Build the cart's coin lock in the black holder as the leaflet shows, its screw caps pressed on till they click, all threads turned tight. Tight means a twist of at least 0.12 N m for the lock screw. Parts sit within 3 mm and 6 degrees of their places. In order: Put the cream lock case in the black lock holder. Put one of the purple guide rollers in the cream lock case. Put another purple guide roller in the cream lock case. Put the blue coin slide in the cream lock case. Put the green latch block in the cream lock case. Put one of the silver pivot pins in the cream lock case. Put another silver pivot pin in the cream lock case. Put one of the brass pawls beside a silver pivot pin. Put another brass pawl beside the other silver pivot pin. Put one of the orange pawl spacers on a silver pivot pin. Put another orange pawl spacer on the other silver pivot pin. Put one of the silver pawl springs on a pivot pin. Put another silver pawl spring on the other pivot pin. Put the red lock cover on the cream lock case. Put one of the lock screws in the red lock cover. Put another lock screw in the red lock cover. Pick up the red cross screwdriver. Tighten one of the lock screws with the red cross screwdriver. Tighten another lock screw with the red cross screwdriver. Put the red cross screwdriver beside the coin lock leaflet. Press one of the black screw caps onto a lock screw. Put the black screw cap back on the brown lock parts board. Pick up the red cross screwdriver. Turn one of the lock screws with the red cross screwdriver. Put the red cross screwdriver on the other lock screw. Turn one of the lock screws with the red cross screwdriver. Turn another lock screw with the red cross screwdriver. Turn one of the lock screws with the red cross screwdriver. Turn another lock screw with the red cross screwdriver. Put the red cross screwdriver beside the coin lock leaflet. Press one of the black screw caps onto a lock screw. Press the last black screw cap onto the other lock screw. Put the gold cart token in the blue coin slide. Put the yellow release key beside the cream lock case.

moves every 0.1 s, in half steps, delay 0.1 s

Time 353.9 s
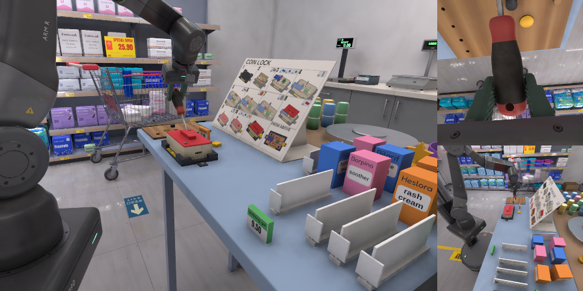C519 R461537469475585546412500452032e423442377

R522472456473500484500
R525474453473500484500
R526476449473500486500
R527478447473500484500
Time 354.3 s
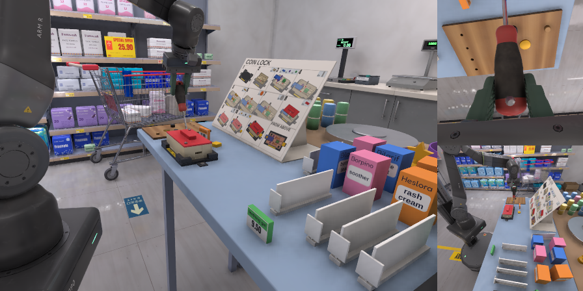C519 R466531460484594529413501451032e421441375

R528484450473500484500
R526488451473500484500
R525492453475500487500
R522494456478500488500
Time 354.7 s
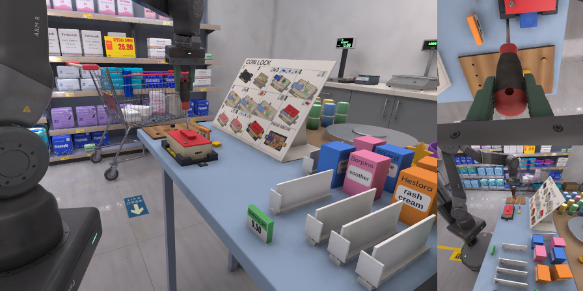C519 R472528449495599511413500451032e420441374

R518496463482500491500
R510498478488500492500
hold
hold
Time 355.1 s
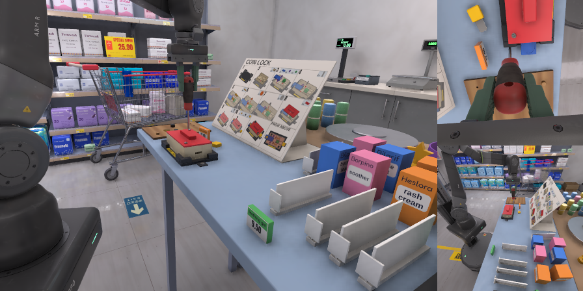C519 R475527444500600501413500451032e420441374

R496490501498506499500
R494480507498518499500
R494468507500546500500
R498462501502576501500
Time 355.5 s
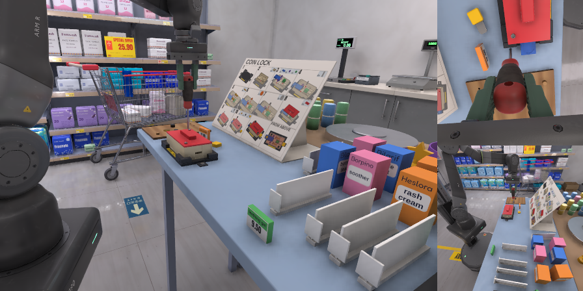C519 R475525445501600499408500460031e420441374

R499458498502596501500
R498460499502606501500
R498464499500610500500
R500466500500608500500
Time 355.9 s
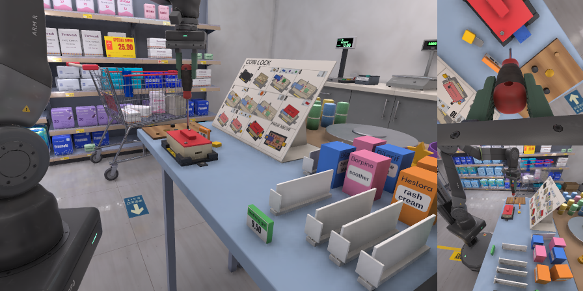C519 R474517445501600500405500530031e419440373

R500472500500592500500
R499478498500572500500
R499484496502556501500
R500486492502548501500
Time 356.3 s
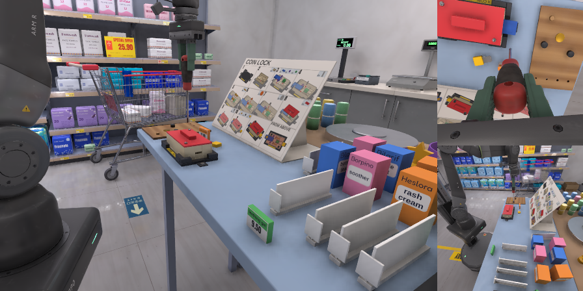C519 R474511445500600499441501581031e419440372

R501488490500544500500
R501490488500546500500
R502492486500552500500
R501494480502562501500
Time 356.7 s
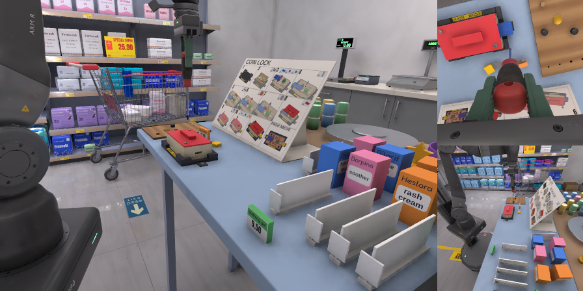C519 R475509444500600500472500596031e418439371

R503494474502578501500
R502496469500590500500
R502500469500588500500
R504504470500580500500
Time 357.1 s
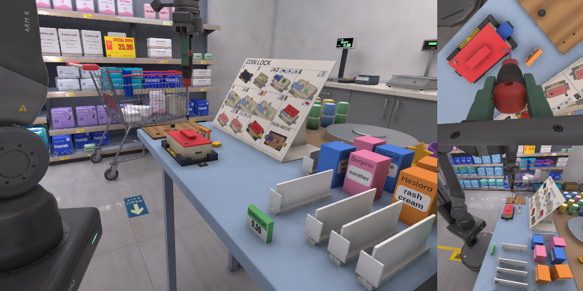C519 R475509438500600500530500595031e417438366

R505506474500566500500
R503510480500552500500
R501514488500542500500
R500516494500534500500
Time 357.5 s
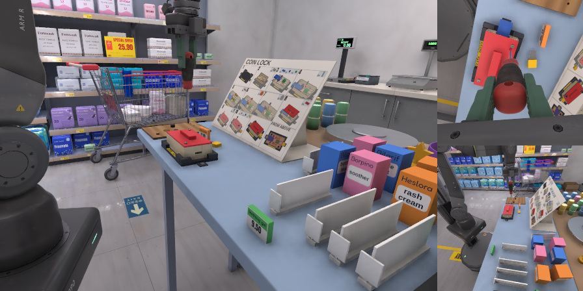C519 R476511434500600500569500573031e416438364

R499510498500520500500
hold
hold
hold
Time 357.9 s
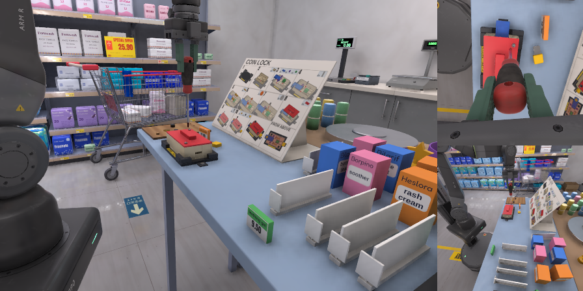C519 R476513434500600500577500563031e416438365

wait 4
R505502505
R509508513
R506512510499500502500
R501512502499492502500
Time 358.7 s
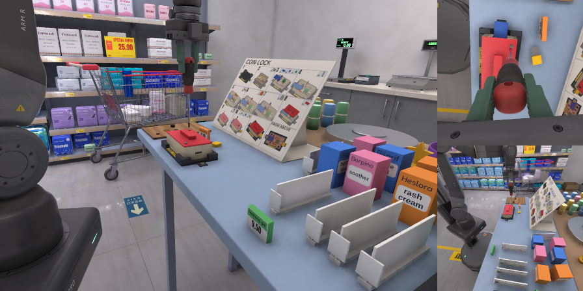C519 R477514435500600500577500564031e418439367

R501508498502452501500
R499504498502410501500
R499504498500388500500
R501504498500384500500
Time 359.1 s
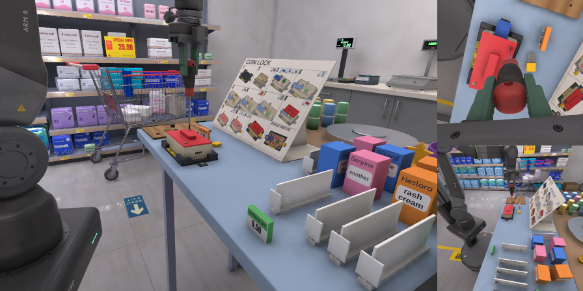C519 R477515436499600500543501590031e418439367

R501504498500384500500
R501502498500384500500
R501502498501382498500
R501502498501380498500
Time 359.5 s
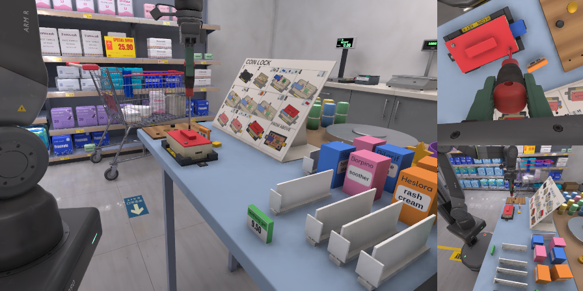C519 R477515436500600499461500592031e418439367

R501502498501380498500
R501502498501382498500
R501502498501384498500
R501502498501384498500
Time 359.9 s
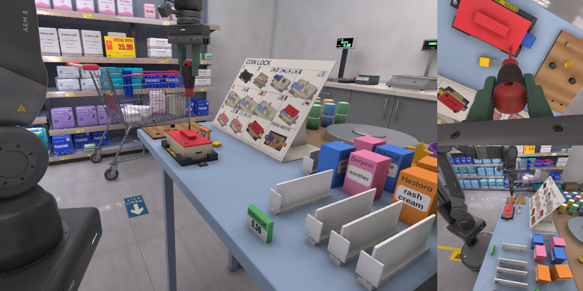C519 R477515435500600500405500530031e418439367

R501502498501382498500
R501502498501382498500
R501502498501382498500
R501502498501382498500
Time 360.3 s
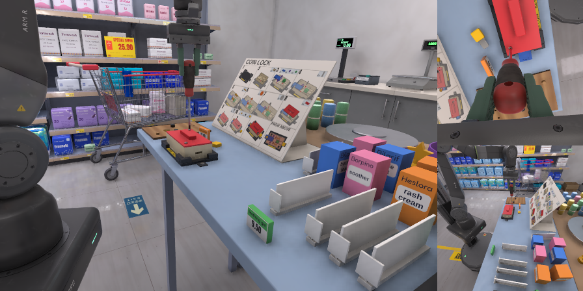C519 R477515435500600500415500447031e418438367

R501502498501384498500
R502504501501384498500
R502504501501382498500
R501504498501382498500
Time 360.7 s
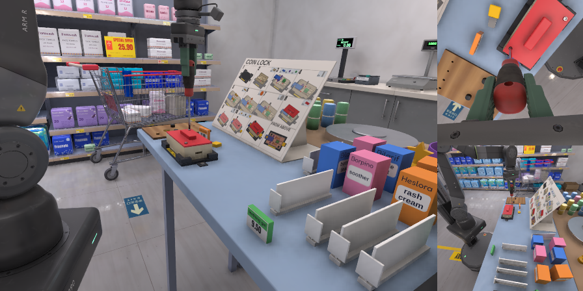C519 R477515436500600500484500401031e418439367

R501504498501384498500
R501504498501392498500
R501504498500430500500
R501504498500472500500
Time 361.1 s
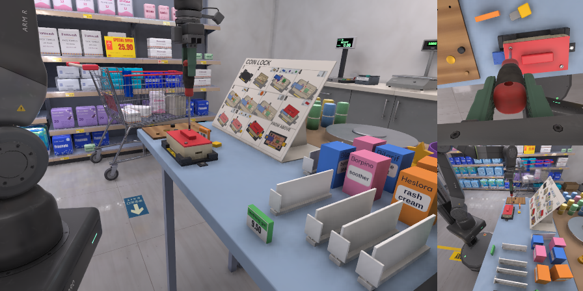C519 R477515436500600501559501419031e418439367

hold
hold
R501500498501504498500
R501498498501508498500
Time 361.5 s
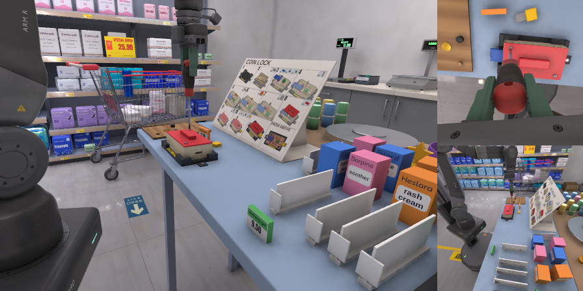C519 R477515436500600501563501423031e418439367

R501494498
R501488498500504500500
R501478498500508500500
R499474496502518501500
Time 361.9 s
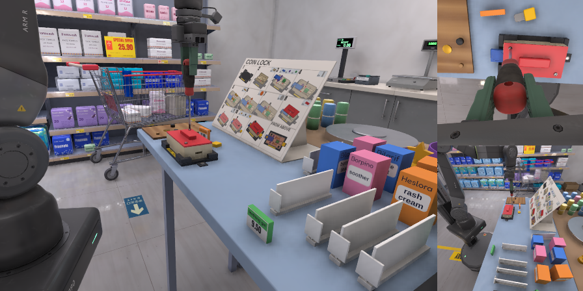C519 R477514436500600500560500420031e417438366

R500478492502530501500
R499484487500540500500
R500488485500548500500
R500490484500558500500
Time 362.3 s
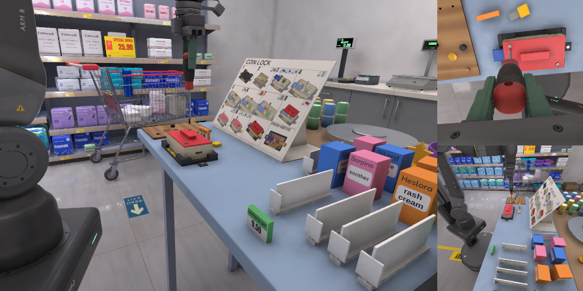C519 R477510434500600501539501408031e416438364

R502494478500572500500
R502496476500584500500
R501496473500596500500
R501498473500606500500
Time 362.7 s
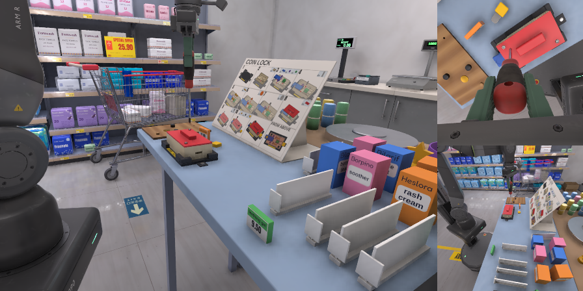C519 R478509430501600501484501401031e415437361

R501498473500610500500
R502498476500610500500
R502498476500610500500
R502500476499610502500
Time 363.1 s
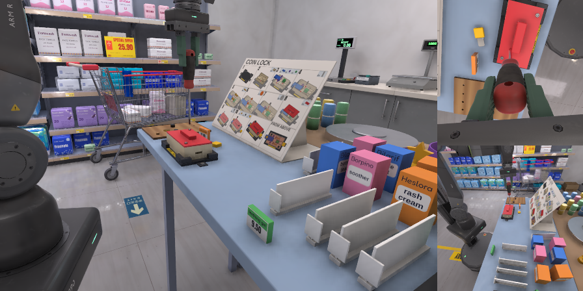C519 R478509425501600500418501443031e414437358

R500500475499610502500
R500498477500610500500
R500498477500610500500
R502498478500610500500
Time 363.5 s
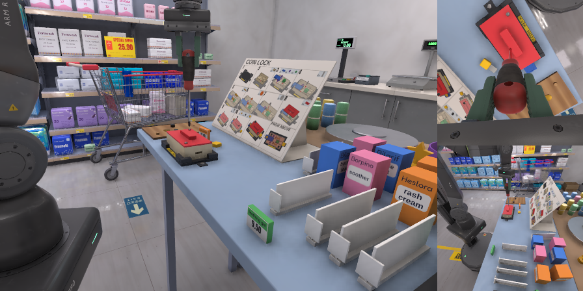C519 R478509420501600500402501521031e412437356

R502500478500610500500
R500500475500612500500
R500498475500612500500
R502498476500610500500
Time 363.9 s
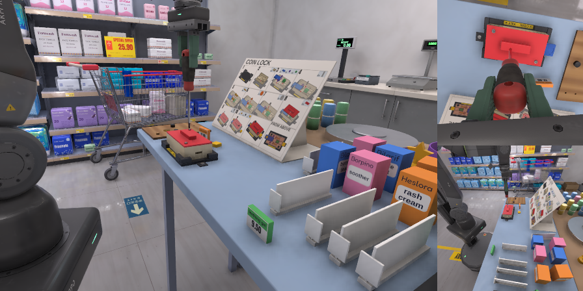C519 R479509415500600499448501586031e411436354

R502500476500610500500
R501500473500608500500
R500500475500598500500
R502500478502588501500
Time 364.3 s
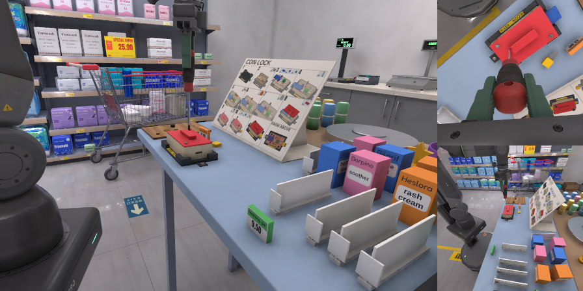C519 R479509410500600499525501597031e410436351

R501504482500572500500
R500506484500558500500
R501508488500548500500
R501508490500542500500
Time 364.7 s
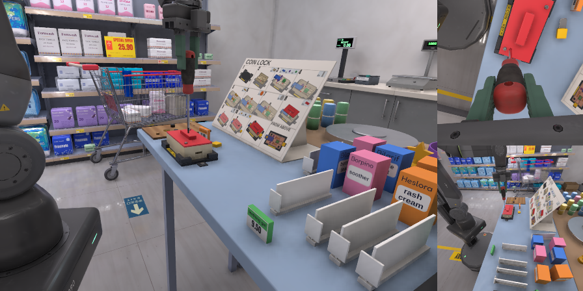C519 R479510407499600500569501573031e409436350

R500512494500538500500
R499512498500534500500
R501508498500522500500
hold
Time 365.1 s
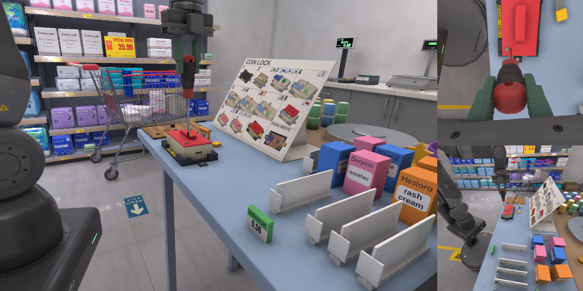C519 R479513406499600500586501552031e409436350

hold
hold
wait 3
R492504490
R488508482
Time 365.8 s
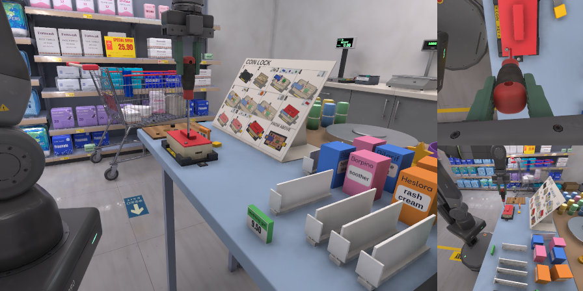C519 R480513406499600500586501551031e408436349

R490512485
R495512495500492500500
R500510500500452500500
R500506500500410500500
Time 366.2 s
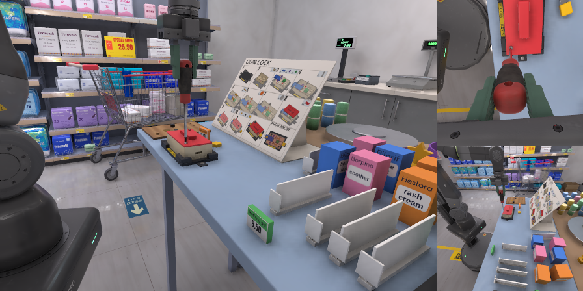C519 R478515403500600500583500556031e407436348

R501504498500388500500
R501504498498384499500
R501504498498382499500
R501502498498382499500
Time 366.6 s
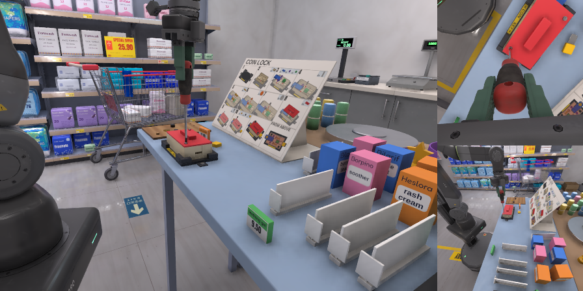C519 R478515403500600500518500598031e407436348

R501502498498382499500
R501502498498382499500
R501502498498382499500
R501502498498382499500
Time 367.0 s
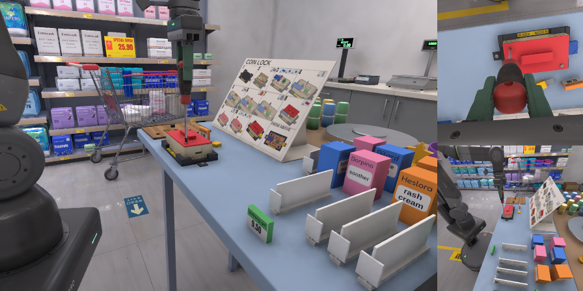C519 R478515403500600500437500578031e407436348

R501502498498382499500
R501502498498382499500
R501502498498382499500
R501502498498382499500
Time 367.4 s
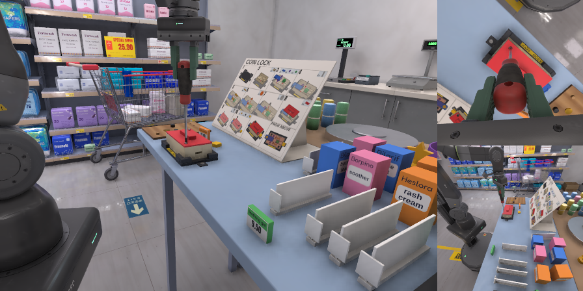C519 R478515403501600500400501503031e407436348

R501504498498382499500
R501504498500384500500
R501504498500384500500
R500504500500382500500
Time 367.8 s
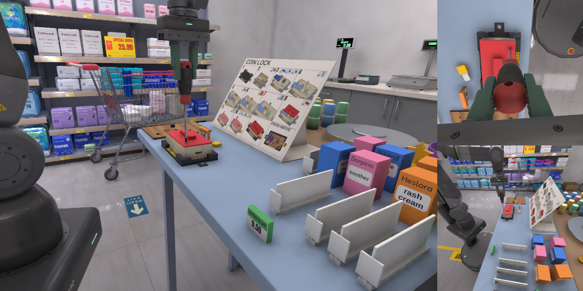C519 R478515403501600501432501427031e407436348

R500504500498382499500
R500504500500384500500
R500504500500384500500
R500504500500390500500
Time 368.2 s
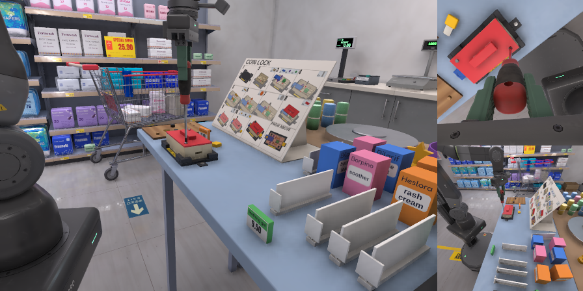C519 R478515403500600501511501401031e407436348

R500504500500430500500
R501504498500472500500
hold
R500504500500500500500
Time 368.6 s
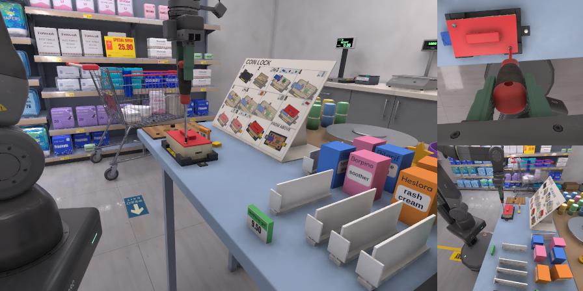C519 R478515403500600501551501414031e407436348

hold
R498500499500504500500
R498498499500506500500
R498494499
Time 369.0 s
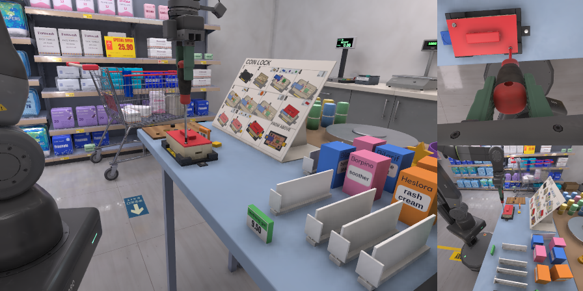C519 R478515404500600501550500413031e407436348

R501488498
R509486496
R520486495
R535492493
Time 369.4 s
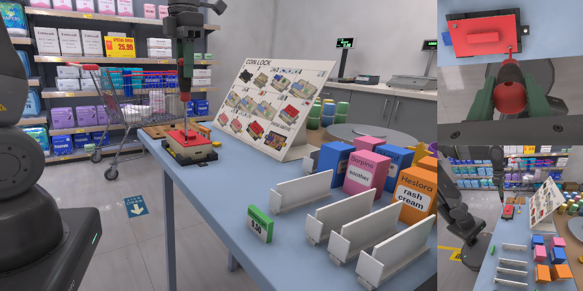C519 R479513403500600501549500413031e408436348

R544500491
R535518493
R518532496
R505538497
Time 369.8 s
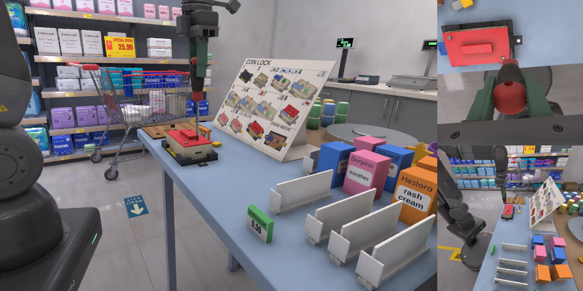C519 R487515402500600500549501413031e412436352

R501534498
R499522498
hold
hold
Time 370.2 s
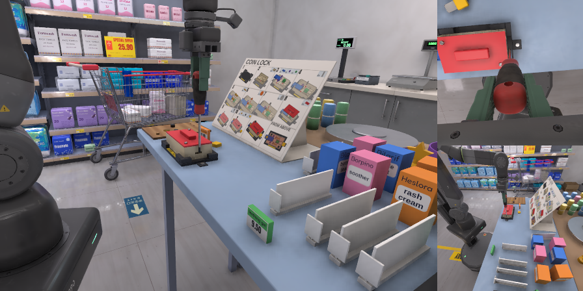C519 R487521402500600500549500413031e413436353

hold
R500498500
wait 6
R498500499
hold
hold
hold
R498498501
R495498503
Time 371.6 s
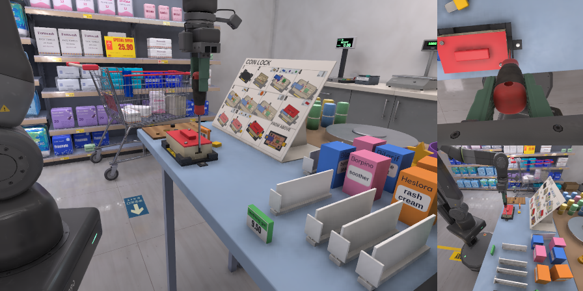C519 R487521402500600500549500413031e413436353

R495498505
R497500503
R497500503
hold
